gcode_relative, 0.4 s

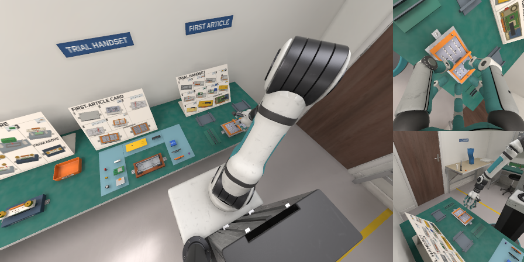R 392 -340 131, 46 -8 -88, 0 -100 9, 44, tips 0 -30 146, 29 -9 147, 18 24 146, -18 24 147, -29 -10 147. Base. Camera 7 155 817, 52 -24 -82, -41 -91 0

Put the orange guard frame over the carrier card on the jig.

M2
